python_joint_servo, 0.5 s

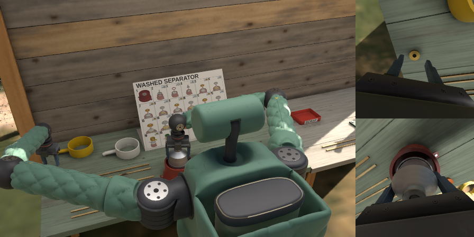R joints 89 32 -97 121 -95 84 -74, 608 0 117, 1 0 -100, -30 -95 0, 94. L joints 98 61 -116 76 98 -72 -10, 850 631 61, 1 0 -100, -38 -92 0, 56. Torso joints 628. Base. Camera -657 407 1199, 80 -26 -54, -32 -95 -2
right.servo_j([1.549, 0.562, -1.684, 2.104, -1.665, 1.466, -1.287])
right.gripper.move(0.094)
left.servo_j([1.711, 1.056, -2.026, 1.319, 1.718, -1.253, -0.168])
left.gripper.move(0.056)
torso.move(0.628)
base.move(0.000, 0.000, 0.000)

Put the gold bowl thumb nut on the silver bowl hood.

right.servo_j([1.548, 0.562, -1.685, 2.105, -1.667, 1.466, -1.286])
right.gripper.move(0.110)
left.servo_j([1.646, 1.046, -2.016, 1.299, 1.708, -1.203, -0.172])
